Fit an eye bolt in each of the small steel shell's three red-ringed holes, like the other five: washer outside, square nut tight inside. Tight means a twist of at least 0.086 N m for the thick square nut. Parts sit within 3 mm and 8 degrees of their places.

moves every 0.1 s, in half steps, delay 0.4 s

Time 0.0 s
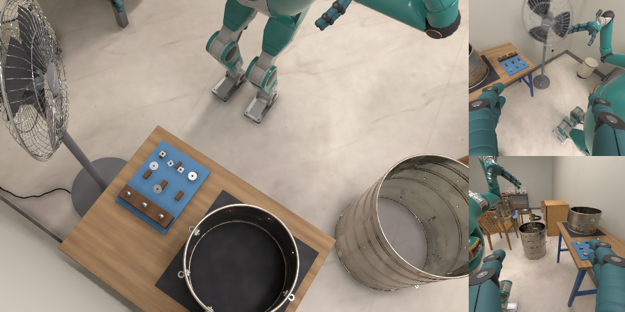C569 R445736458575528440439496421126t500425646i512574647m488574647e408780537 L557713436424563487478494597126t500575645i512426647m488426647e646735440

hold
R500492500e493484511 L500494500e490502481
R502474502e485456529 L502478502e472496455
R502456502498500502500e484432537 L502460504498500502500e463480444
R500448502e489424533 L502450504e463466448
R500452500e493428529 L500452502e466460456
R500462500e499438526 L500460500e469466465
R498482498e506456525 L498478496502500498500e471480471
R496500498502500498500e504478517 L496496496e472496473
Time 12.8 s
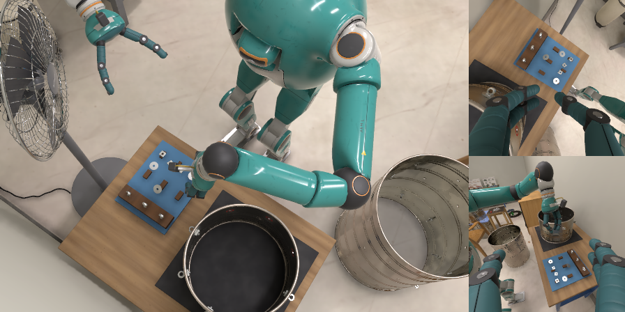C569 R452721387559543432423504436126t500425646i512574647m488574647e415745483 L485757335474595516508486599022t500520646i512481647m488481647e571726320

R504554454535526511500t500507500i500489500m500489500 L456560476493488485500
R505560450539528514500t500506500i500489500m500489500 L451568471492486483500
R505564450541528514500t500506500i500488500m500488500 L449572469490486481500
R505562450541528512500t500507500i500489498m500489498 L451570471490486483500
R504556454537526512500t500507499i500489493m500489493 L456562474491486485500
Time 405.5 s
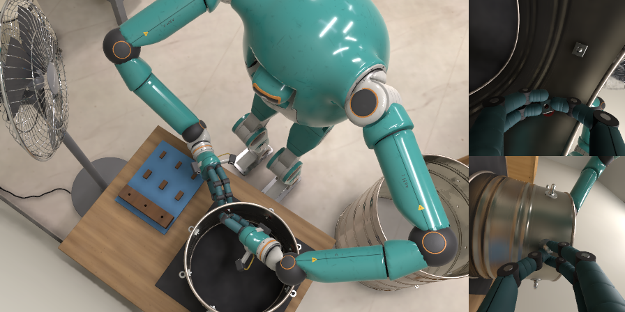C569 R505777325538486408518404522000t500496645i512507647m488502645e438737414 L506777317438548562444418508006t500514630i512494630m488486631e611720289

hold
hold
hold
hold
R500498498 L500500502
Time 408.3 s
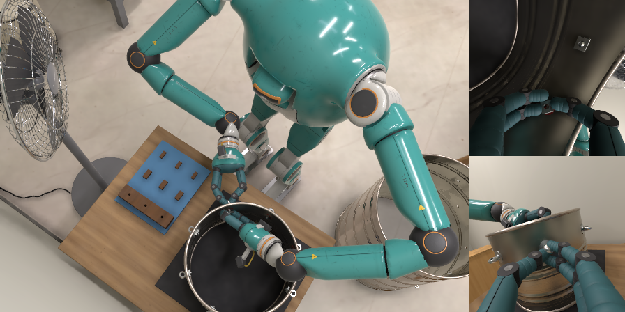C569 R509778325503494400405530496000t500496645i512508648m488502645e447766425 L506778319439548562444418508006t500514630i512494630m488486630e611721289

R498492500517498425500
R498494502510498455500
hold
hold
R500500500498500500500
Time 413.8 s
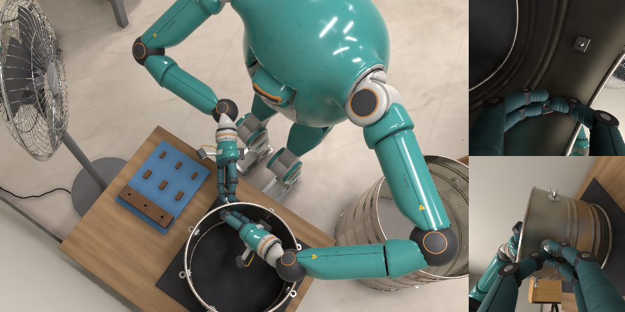C569 R509776328507513401471595510000t500497644i512508648m488502645e448772435 L506778319439548562444418508006t500513629i512494630m488486630e611720289

R503508494482502579500e497482470 L501500494501508510500t500499499
R500510496479500596500e495480469 L501500494501508512500m500504498
R498510496476500600500e493480473 L500500496501508514500
R496508498476500602500e493476473 L498500496501510514500
R494506497476500600500e490472475 L498500496501510512500
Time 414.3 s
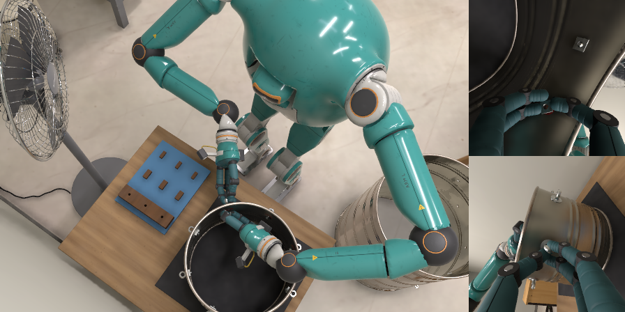C569 R509776327505511401459591508000t500497644i512508648m488502645e448771433 L506777318439547563445417509006t500513629i512494630m488486631e611721290

R492506497476500600500 L500500500501506508500t500498499
R492504497476502600500e488466475 L499500506501504506500
R490502495476502600500e487460473
R490500495476500600500e484456476 L498500502500502502500i500501500
R490498495476500598500e484454478
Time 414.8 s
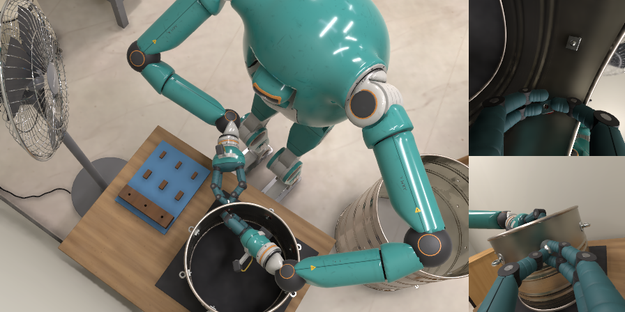C569 R509778326504492400402521494000t500497644i512508648m488502645e446765425 L506777317439539569457411512006t500514629i512494630m488486631e610726290

R490496495476502600500e484450478
R490494495476502600500e484446480
R490492495476500600500e484442482
R494490495476500600500e486438483
R498490496479500592500e490442483
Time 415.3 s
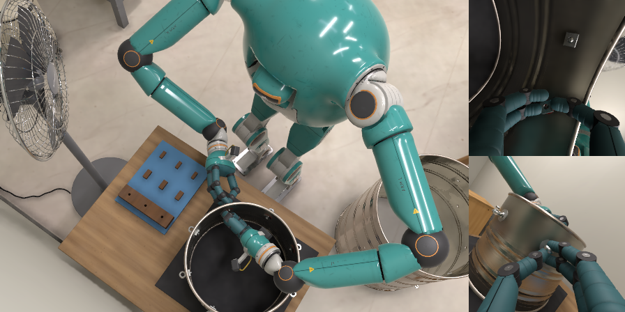C569 R507779326519479404426432500000t500497645i512508648m488502645e442754419 L506777318439536571460409513006t500514629i512494630m488486631e609727290

R500492498486500557500t500511494e493462489
R500496498494500520500
Ri500486494
hold
hold
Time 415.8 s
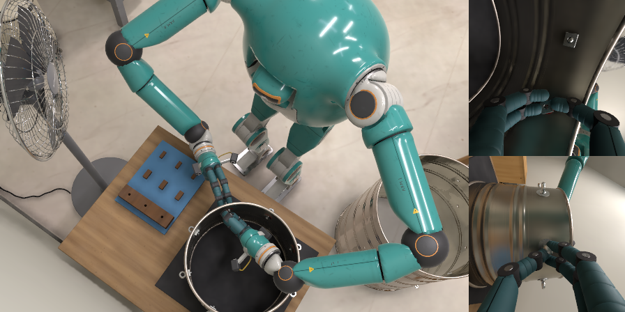C569 R505777325537485408514403521000t500496645i512507647m488502645e438737414 L506777318439537571460409513006t500514629i512495630m488486631e609727290

hold
hold
hold
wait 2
R502498498 L502500500
R502498496
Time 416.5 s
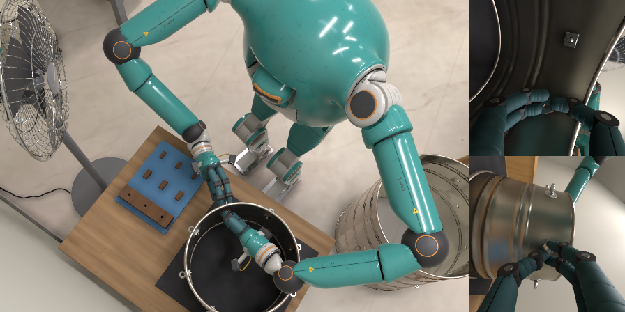C569 R505777325538485409518404522000t500496645i512507647m488502645e438737414 L506777318439537571460409513006t500514629i512495630m488486631e609727290

L502500502
L500500504
L500500504
hold
L500500502
L500500502
Lt500498500m500504497
hold
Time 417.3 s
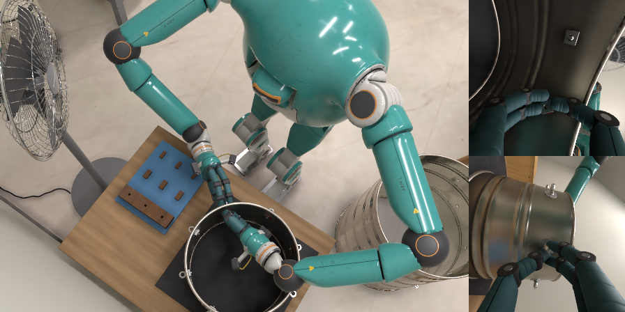C569 R505777325538486409518404522000t500496644i512507647m488502645e438737413 L506777319439537571460409513006t500514629i512495630m488486631e610727290

hold
hold
hold
L500500500
hold
hold
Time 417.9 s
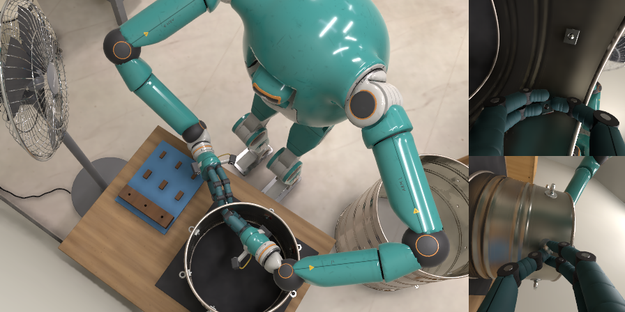C569 R505777325538486409517404522000t500496644i512507647m488502645e438737413 L506777319439537571460409513006t500514630i512495630m488486630e610727290

L500500502
R502498496500500496500
R502502496507500471500
R504504498514500441500
R504504498517500427500e511544509 L500500502
R506504499517500425500
R506504499517500425500
R506502499517500425500e513540509
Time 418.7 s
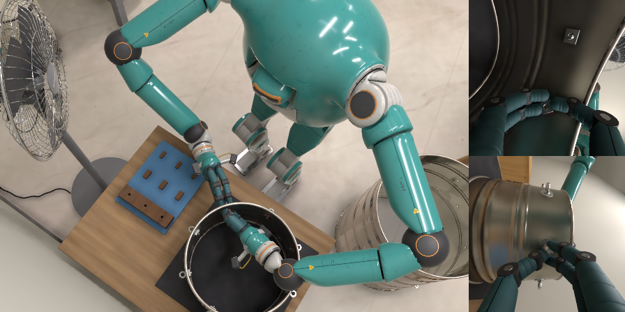C569 R505777325534483408497402517000t500496644i512507647m488502645e439742415 L506777319439537571460409513005t500513630i512495630m488486630e610727290

R508502499517500425500
R508502499517500425500 Lm500503500
R508500501517500425500e513534511
R508498501517498425500e513528509
R508498501515500425500e513530513
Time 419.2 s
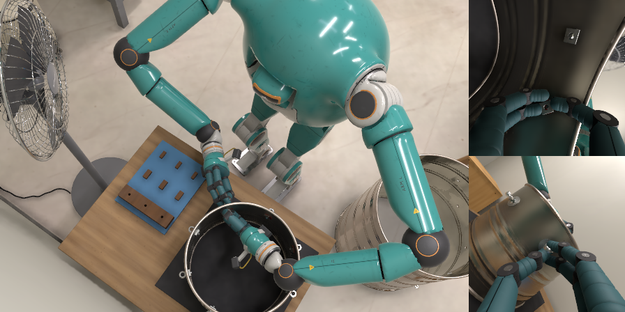C569 R506778325522479405440420504000t500497644i512507647m488502645e441751417 L506777319439536571460409512005t500513630i512495630m488486630e610727290

R508496501515500425500e513530515
R506496501517500425500e511528515
R506494501517500427500
R506494501515500427500
R504494500515500427500e508520517
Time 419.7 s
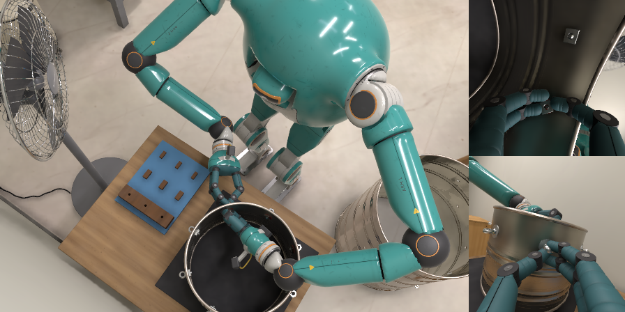C569 R508779325508485401401484495000t500497644i512508647m488502645e445761422 L506777319439537571460409513005t500513630i512495630m488486630e610727290

R502492500517500427500
R502492500517500427500i500485493
R502494500515500427500e506516517
R500492500515500427500
R500492500517500427500
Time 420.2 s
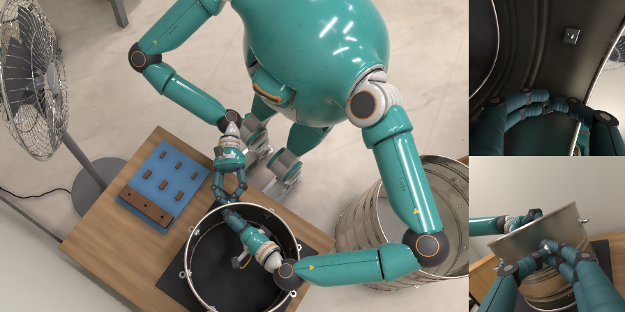C569 R509777325502499400414551498000t500497644i512508648m488502645e447767427 L506777319439537571460409513006t500513630i512495630m488486630e610727290

R500492500515500433500
R498496500508500459500
hold
R500498500
hold
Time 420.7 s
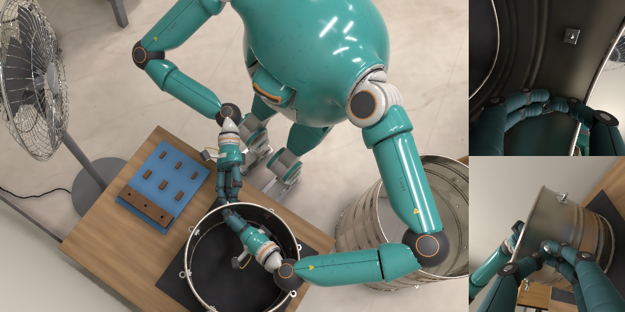C569 R510776325506512401465593510000t500497644i512508648m488502645e449771432 L506777319439537571460409513005t500513630i512495630m488486630e610727290

hold
R500498502
R500498504
R499500506 L500500500t500497498
R499500506
R499500506
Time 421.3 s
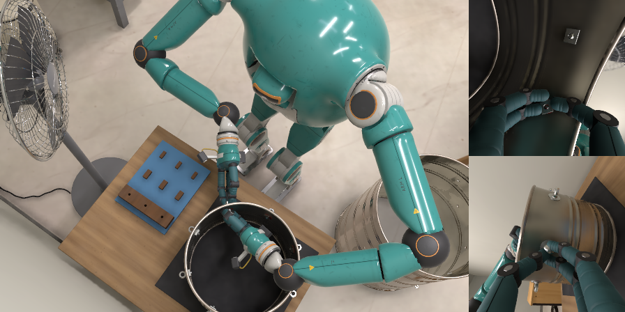C569 R510776325507513401471595511000t500497644i512508648m488502645e449772432 L506777319439537571460409513005t500513630i512495630m488487630e610727290

R499500506
R499500506
R499500506
hold
hold
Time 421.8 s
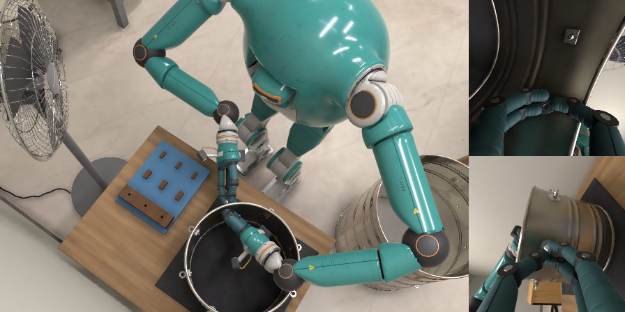C569 R509776327507513401471595511000t500497644i512508648m488502645e449772434 L506777319439537571460409513005t500513629i512495630m488486631e610727290

hold
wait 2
L499500492
R500500498 L496502483
R501500494 L490502483
R501500492t500509496i500486494m500496498 L487504491
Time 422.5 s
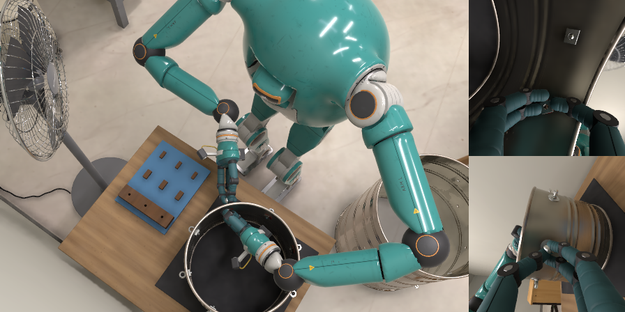C569 R509776327507513401471595511000t500497644i512508648m488502645e448772434 L506777319439537571460409513005t500513629i512495630m488486631e610727290

R501500492t500505498i500489495m500499499 L490504495
R503500494t500504499i500491496m500500499 L496502498
R502498496m500499500
R500498498m500499500
Rt500504498
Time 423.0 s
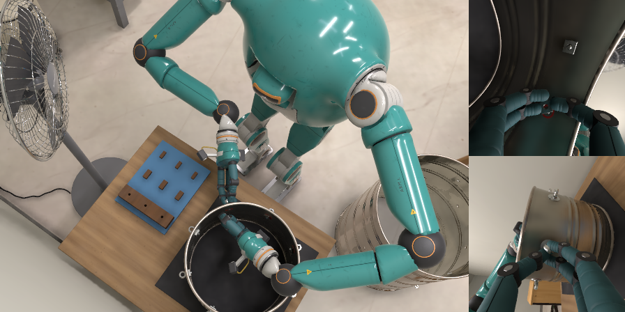C569 R509776326507513401471595511000t500497644i512508648m488502645e449772433 L504778316440536571460409513005t500513629i512495630m488486631e608729289

hold
hold
L511492495500498496500
L523482492501494494500
L539472490499492490500
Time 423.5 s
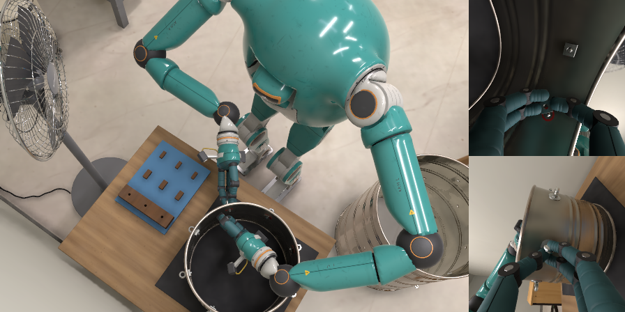C569 R510776326507513401471595511000t500496645i512509648m488503645e449772433 L503778316439537571460409513005t500513629i512495630m488486631e607729289

L549468489499492488500
Rt500505498i500489496 L555466493499490486500
Rt500506497i500488495m500497499 L555472497500490484500
Rt500504498i500490496m500499499 L542478500499492488500
Rt500505497i500489495m500498499 L528486499499494492500
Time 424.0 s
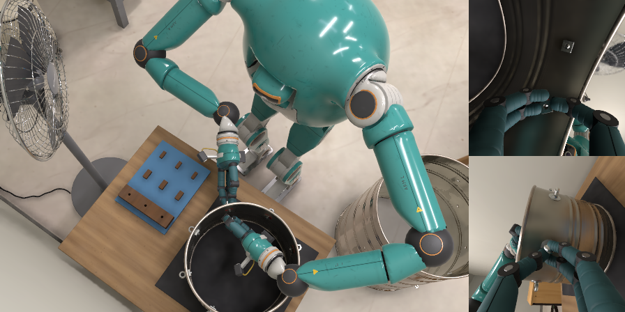C569 R509776326507513401471595511000t500496645i512509648m488503645e449772433 L510774314439540568454412511005t500513629i512495630m488486631e614721291

Rt500504498i500490496m500499499 L516492500
hold
L502500500t500498500m500505498
hold
hold
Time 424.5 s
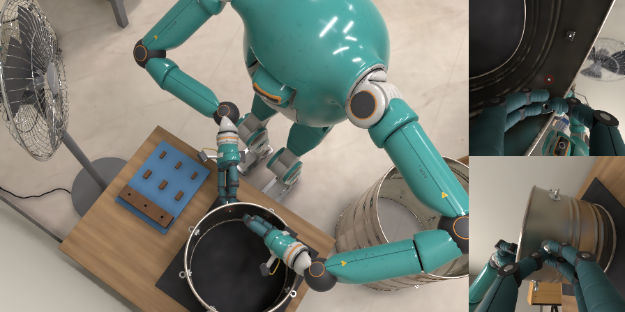C569 R509776326507513401471595511000t500496645i512508648m488503645e449772433 L521768313438548562444417508005t500513629i512495630m488486631e623709295

hold
hold
R498500498500496500500
R498500498498492500500
R496500500498490500500t500505498
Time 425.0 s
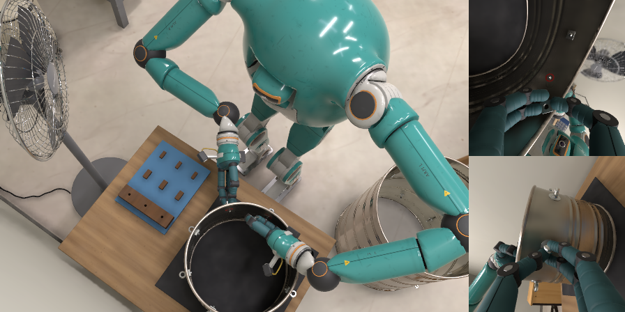C569 R509776326507513401471595511000t500496645i512508648m488503645e449772433 L521768313438548563444417508005t500513630i512495630m488487631e623709295

R496502500498490500500t500504498
R496502498498490500500
R498500498498492500500
hold
R500500500
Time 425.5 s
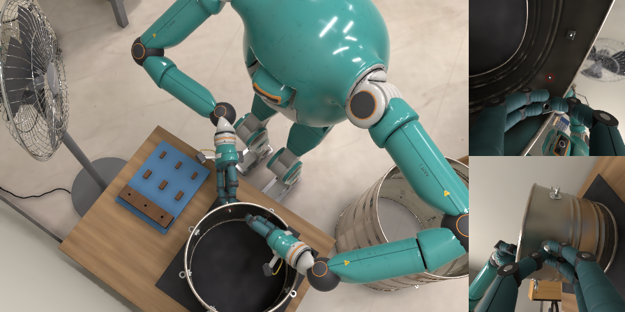C569 R509776325511512401470595508000t500496645i512508648m488503645e447771434 L521768313439548563444417508005t500513630i512495630m488487631e623709295

hold
hold
hold
hold
hold
R500502500490500543500e490482483 L488506501500502504500
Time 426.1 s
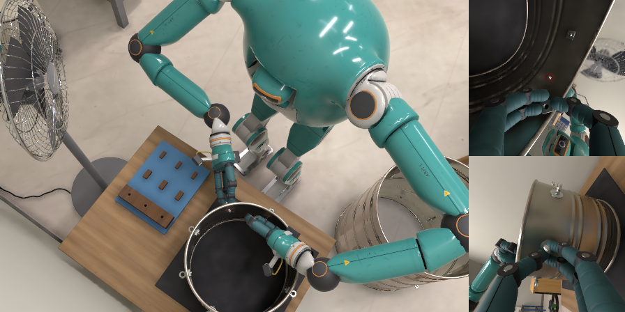C569 R509776325517511402470595506000t500496645i512508648m488503645e446769435 L521768313439548563444417508005t500513630i512495630m488487631e623709295

R500504502480500586500 L472512501501506508500
R500506500476500602500 L456520500503510514500
R500506500476500602500t500506497i500489495m500498499 L448524501500512516500e454556479
R498504500476500602500t500507497i500488495m500497499 L449528505500512516500e450550481
R496504498476500602500t500508496i500487494m500496498 L455526510501510514500e457548488
R496504498476500602500t500509496i500486494m500495498 L473526513501506508500e473538493
R494502497476500602500t500510495i500485493m500494498 L488518515500502504500
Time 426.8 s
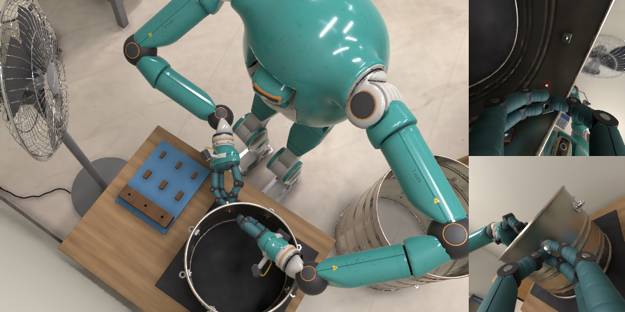C569 R509777325512505401421561494000t500496645i512508648m488503645e444765430 L514771313438542567451413510005t500513630i512495630m488487631e619716292

R494502497476502602500t500511495e493460467 L497512514
R494500497476502602500 L499502510
R492498497476500604500m500495497 L499500506
R492496497476500602500e495452471
R494494497476502602500e495448467
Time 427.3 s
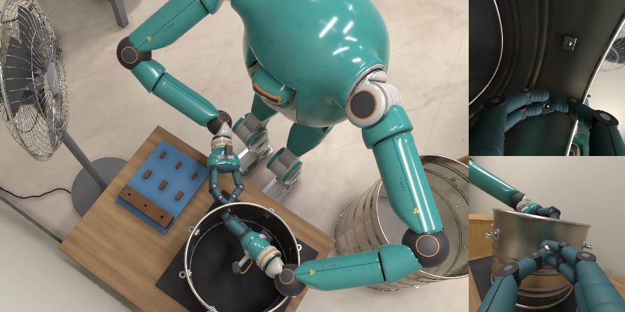C569 R508778325513493401406469490000t500496644i512508648m488502645e442756422 L506777316440537571460409513005t500513630i512495630m488487631e609727289

R496492498476500602500 L500500500
R498492498476500602500e499446472
R498492498477500596500e503446472
R500494498484500559500t500512494
R500496498494500522500
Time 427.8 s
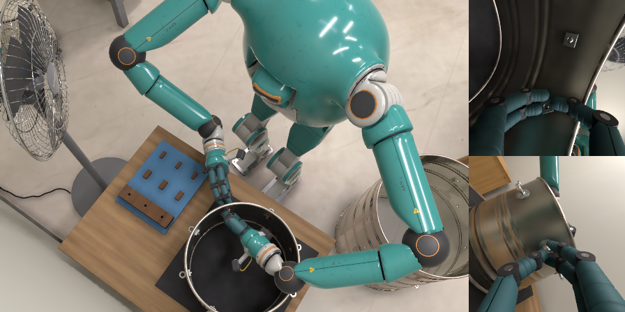C569 R506778325522487403473404506000t500496645i512507648m488502644e440743413 L506777317439537571460409513005t500513630i512495630m488487631e610727290

Lt500497498m500503499
hold
hold
hold
hold
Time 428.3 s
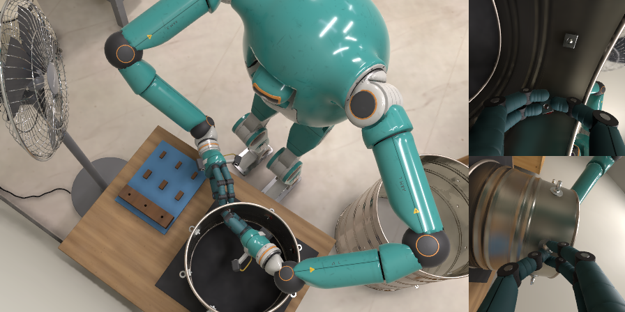C569 R506777325529489405528406520000t500496645i512507647m488502644e440733409 L506777317439537571460409513005t500513630i512495630m488487631e610727290

R502500498 L500502502
R502500496
L502502502
L502500502
L500500502
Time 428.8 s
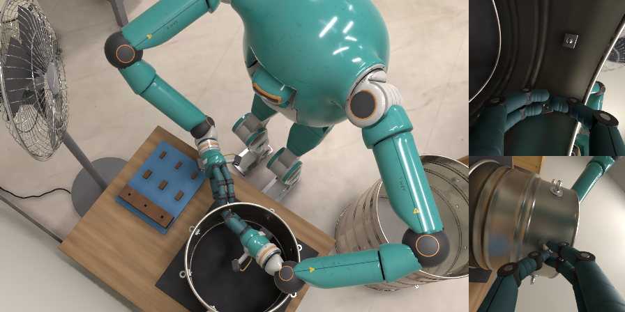C569 R506777325529489405528406520000t500496645i512507647m488502644e440733409 L506777318439537571460409513005t500513630i512495630m488486631e610727290

L498500502
L500500502
L500500502
hold
hold
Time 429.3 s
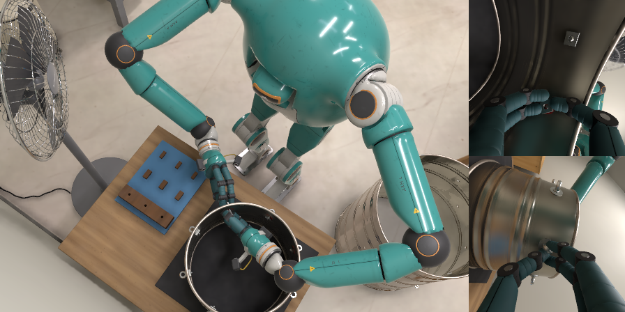C569 R506777325529489405527406520000t500496645i512507647m488502644e440734408 L506777318439537571460409513005t500513630i512495630m488486631e610727290

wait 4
R500500498501500494500 L500498502
R502500498507500471500
R502502498513500447500 L500500504
R502502498517500433500e501534514
R502502498517500429500
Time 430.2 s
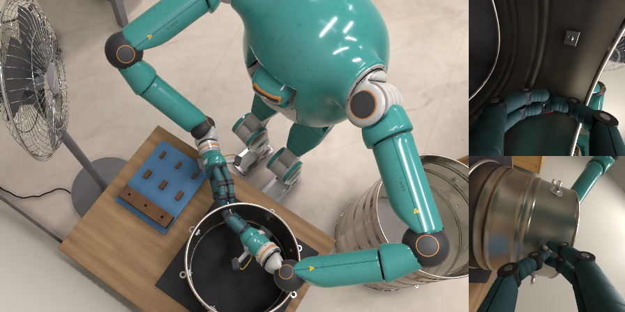C569 R506777325529489405527406520000t500496645i512507647m488502644e440734409 L506777318439537571460409513005t500513630i512495630m488486631e610727290

R504502498515500429500e503534514
R504502498515500429500
R504500498515500429500
R504500498517498429500e502528516
R504498500517498429500
